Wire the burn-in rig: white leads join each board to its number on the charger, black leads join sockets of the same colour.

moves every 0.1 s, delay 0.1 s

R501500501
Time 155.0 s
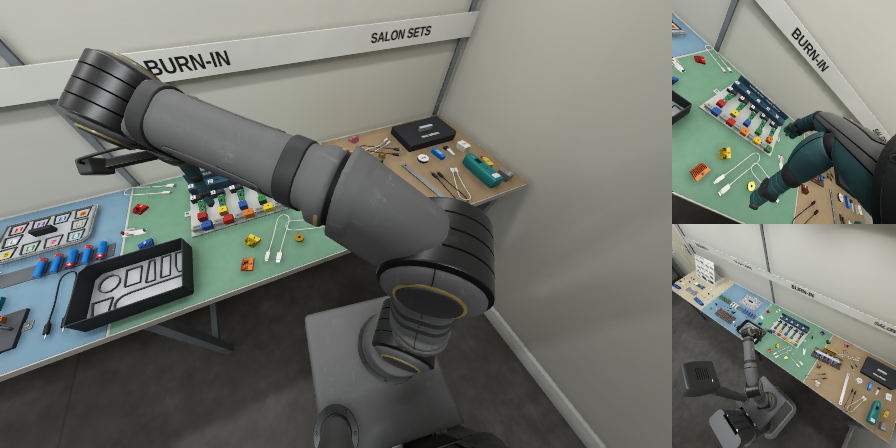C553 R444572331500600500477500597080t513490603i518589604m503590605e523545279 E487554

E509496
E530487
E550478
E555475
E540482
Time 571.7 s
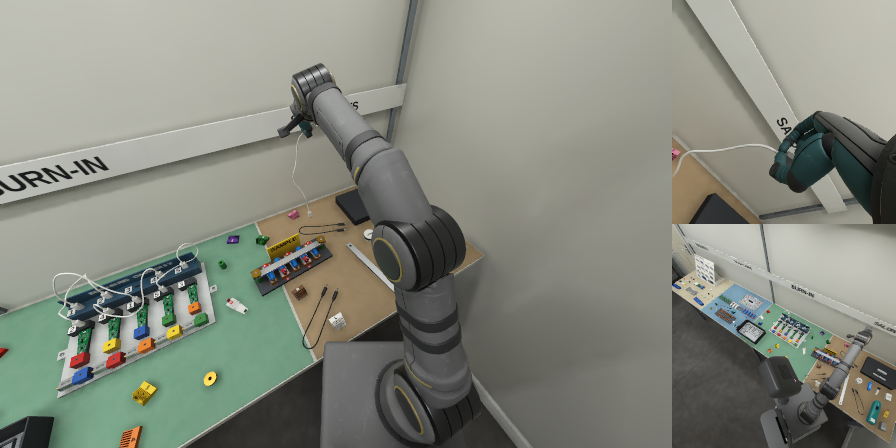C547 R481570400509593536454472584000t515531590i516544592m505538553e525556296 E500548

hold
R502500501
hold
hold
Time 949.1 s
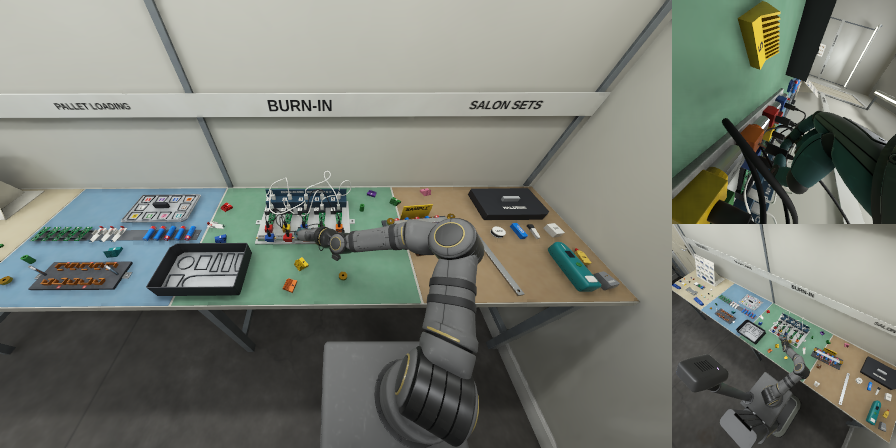C547 R472659391483549585401492485001t514528591i515547592m506538553e562592324 E500548

R500506500t502508496i502491495
R501506500t502510495i502490494
R501506500t502511494i502489493
Rt503513494i502487493
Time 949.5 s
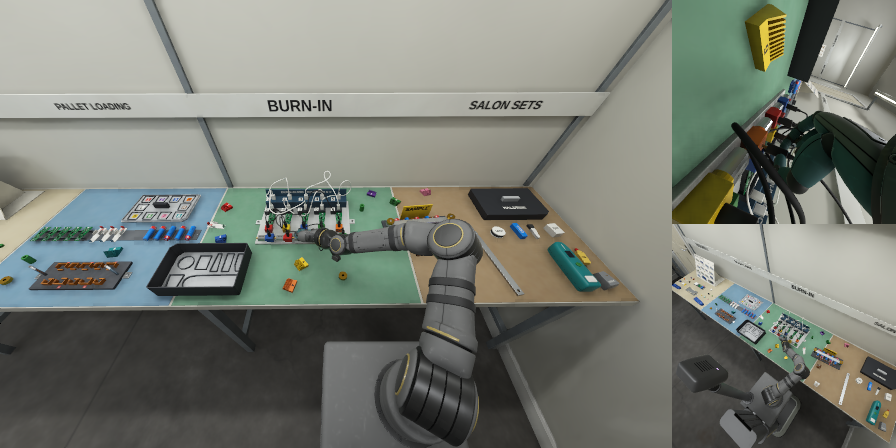C547 R472661391483549585401492485001t514529590i516547592m506538553e562593324 E500548

Rt503514493i502486491
Rt504515492i502485490
hold
hold
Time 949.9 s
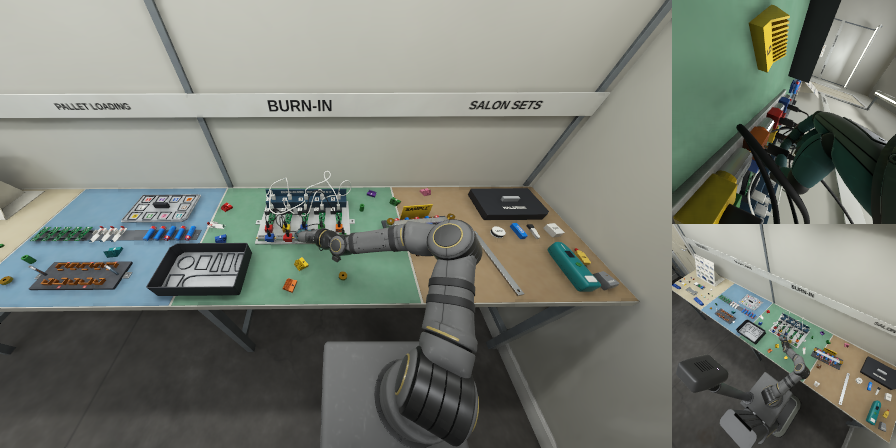C547 R472661391483549585401492485001t513529590i515547592m506538553e562594324 E500548

hold
R500503501t505522486i505479484m500500501
R500505501t507527479i507475477
R501506500t507528478i507475476
R501507500i507474476
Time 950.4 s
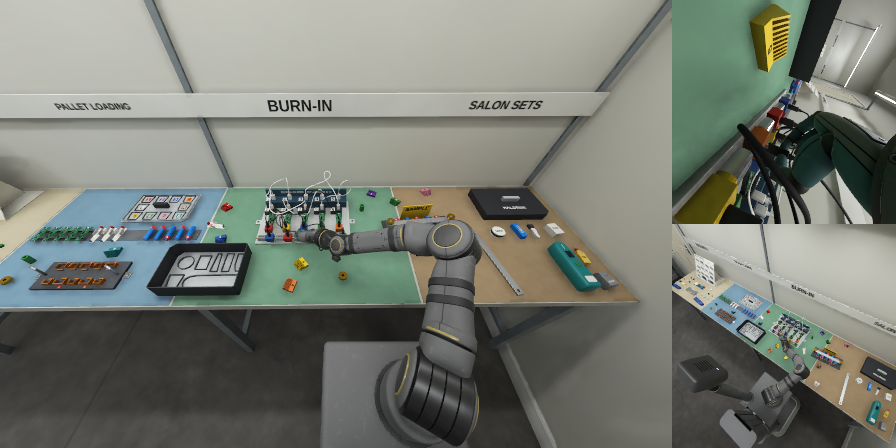C547 R472661391483549585401492485001t513529590i515547592m506538553e562594325 E500548

R501508500m500500499
R500509501
R500509500
R500508501
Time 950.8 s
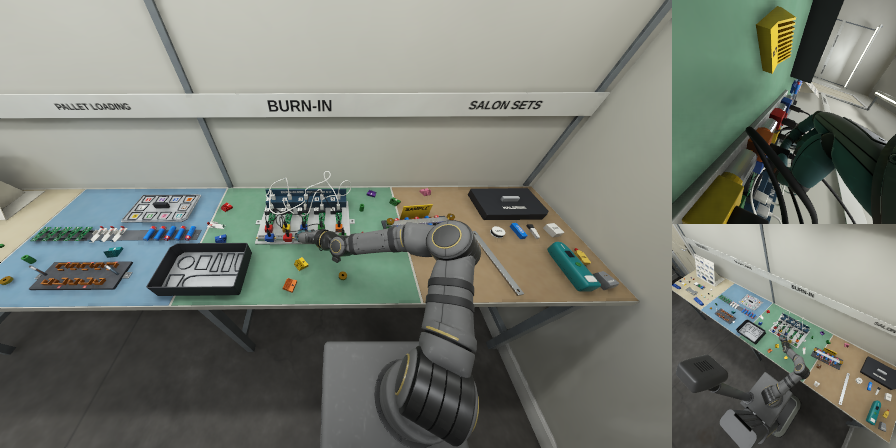C547 R472663391483549585401492485000t512530590i515547592m506538553e562595325 E500548

R501508500
R501509500
hold
hold
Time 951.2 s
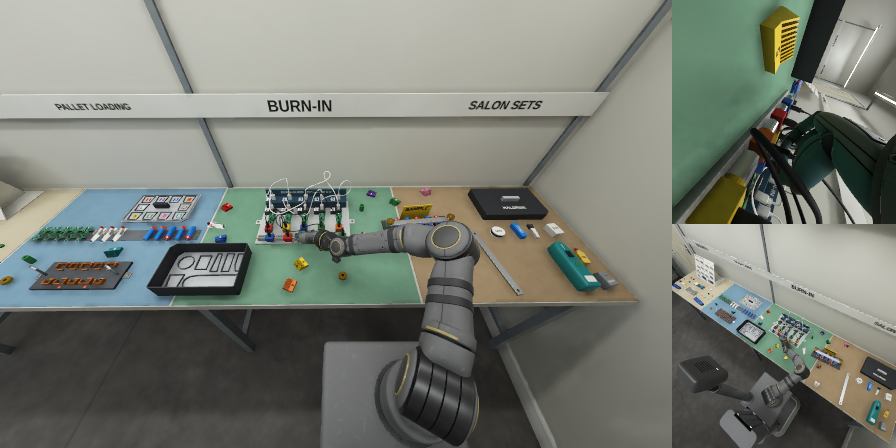C547 R472663392483549586402492485000t512530590i515548592m506538552e562596325 E500548

hold
R500505500499500499500t504515491i504484490
R500502500t501500500i500499500
R500499501t500499500i500501500
R501497501t501499500i500502500
R501495501t501498500i500502500
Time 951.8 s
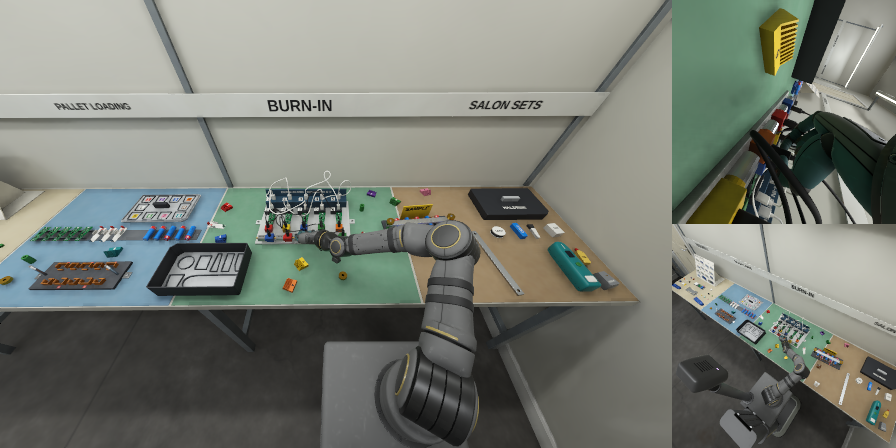C547 R472663391483550585401493485002t511529590i515549593m506538552e562595325 E500548

R501493500i500502500
R502488495t501492500i499508499m500499504
R503481489t501488500i498513498m500500505e504484493
R504470484t500487501i498514499m500500506
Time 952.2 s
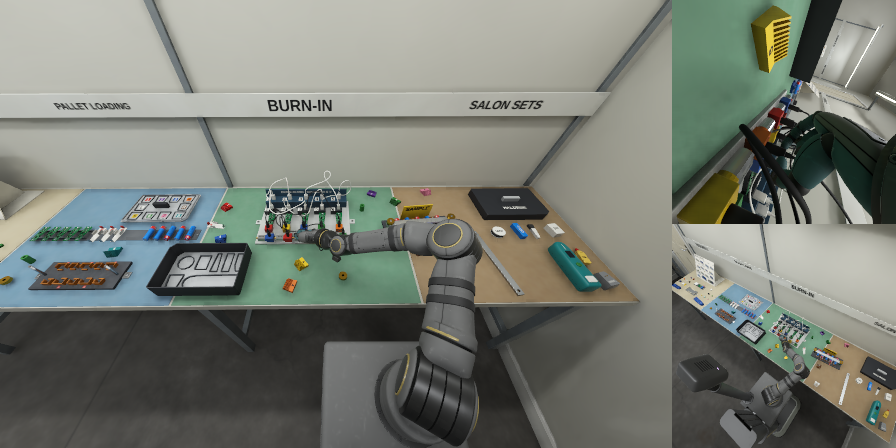C547 R472661391483550585401493485007t512525590i515553592m506537553e562593324 E500548

R504461481499500500500t501492501i499508500m499500505
R503458483496501496500t501496500m499500504
R503461486491501492500i500501500m500500503
R502465489487501489500
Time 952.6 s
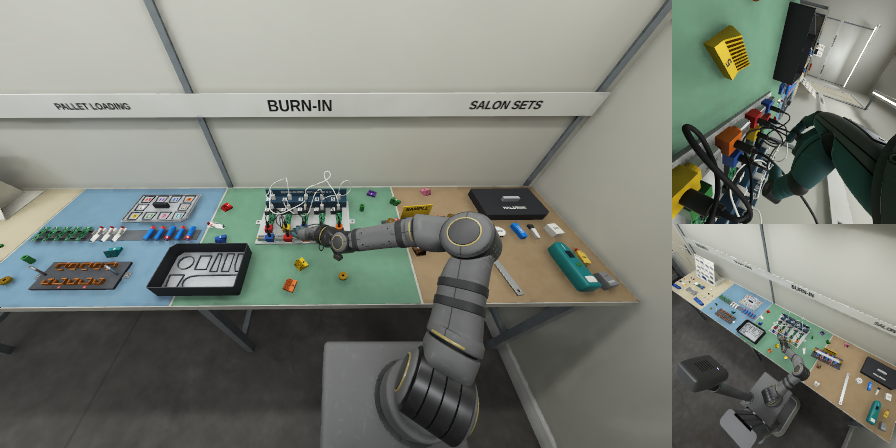C547 R474649385484551585401493485025t513513591i513565592m505537560e563580318 E500548

R504468490484501489500
R508469491482500490500
R513470490480500492500
R519473490479499494500
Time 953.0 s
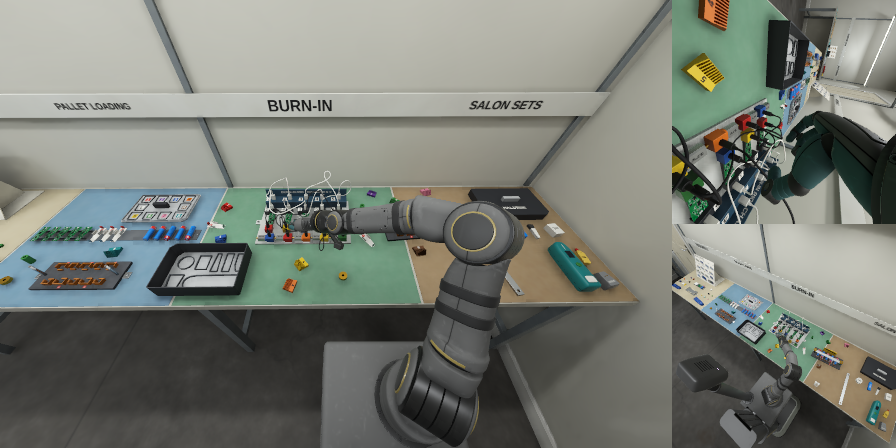C547 R475637381493567574401504486026t513513590i513566591m505537562e555563307 E500548

R524477490479498495500
R529481491479495497500
R532485492479494500500
R535488492480493502500e519508502
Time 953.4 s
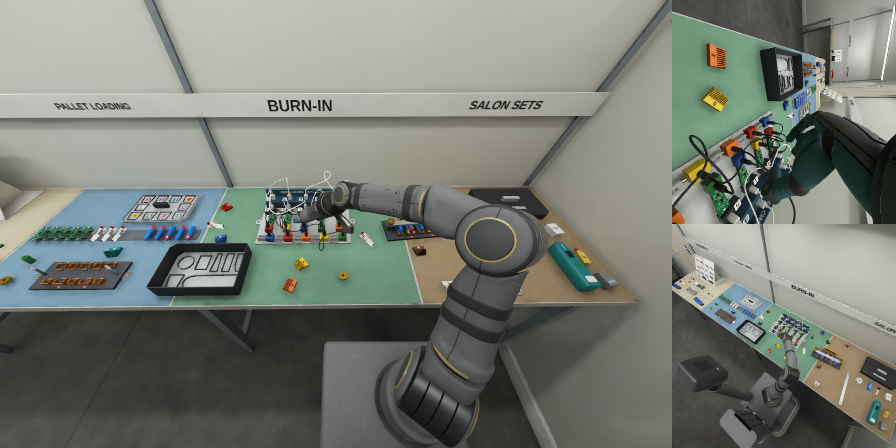C547 R483629376496584555402507482026t513513590i513566591m505537562e557559301 E500548

R536490493481492504500
R537491492482491505500
R539491492484491505500
R546490488489494504500
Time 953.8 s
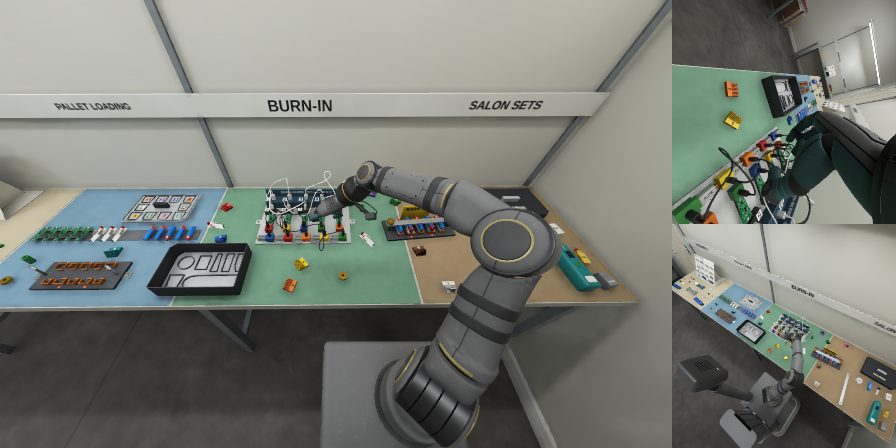C547 R495626372489594533404498473026t513513590i513566591m505537562e564563302 E500548

R552488485
R554487484
R550487484
R541490488
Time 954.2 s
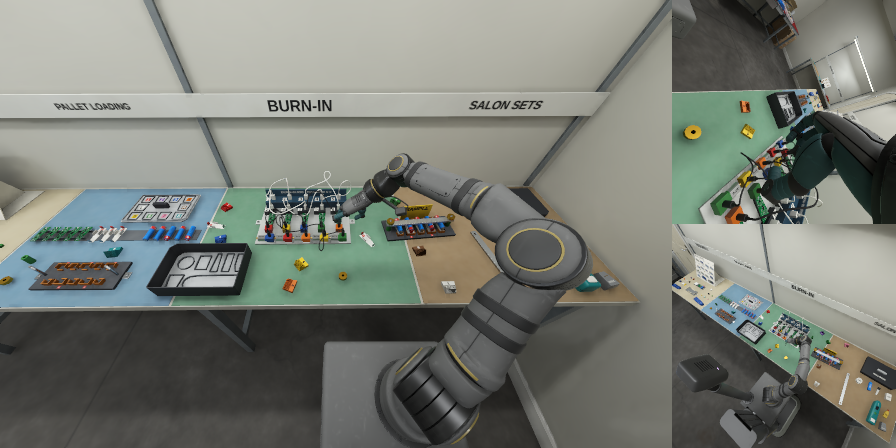C547 R512621367484596523406491468026t513513590i513566591m505537562e572563296 E500548

R532493490
R519496495
hold
hold
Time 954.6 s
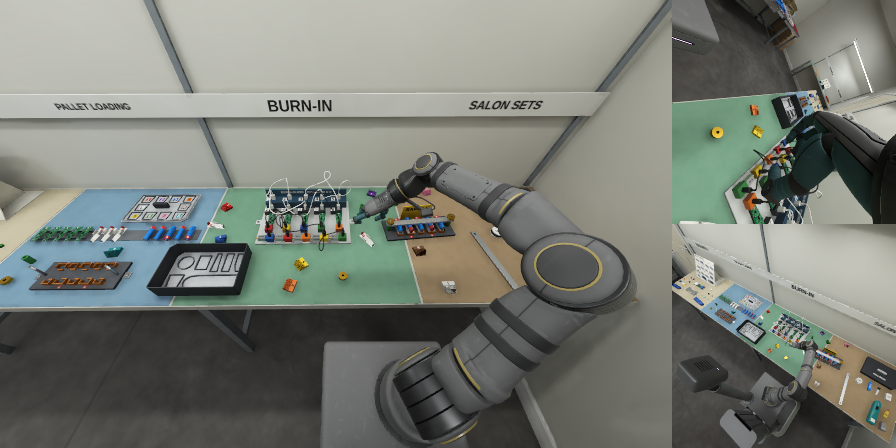C547 R524618363484596523406491468026t513513590i513566591m505537562e575562289 E500548

hold
hold
hold
hold
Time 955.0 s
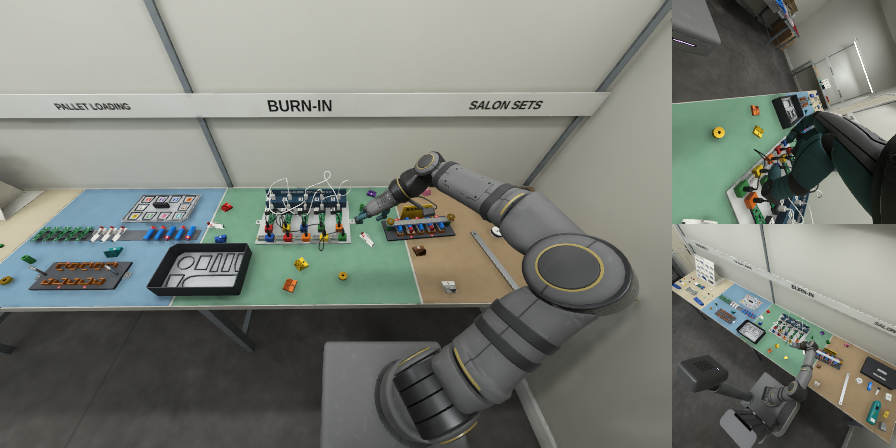C547 R524618363484596523406492468026t513513590i513566591m505537562e575562289 E500548

hold
hold
hold
hold
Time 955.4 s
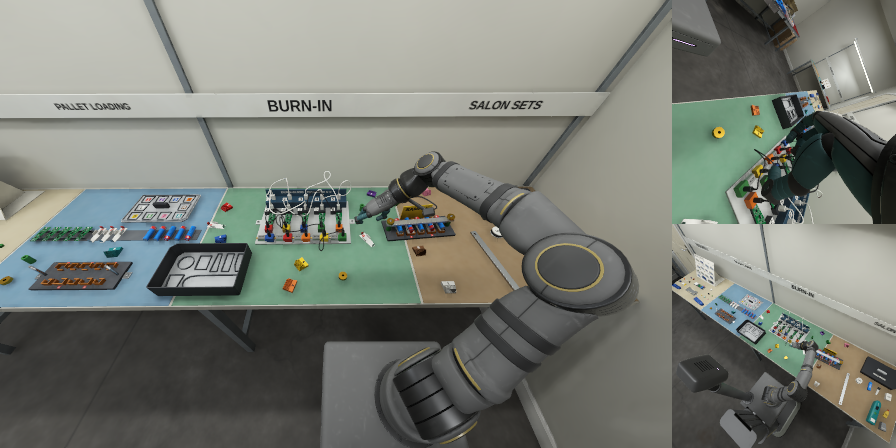C547 R524618363484596523406492468026t513513590i513566591m505537562e575562289 E500548

done
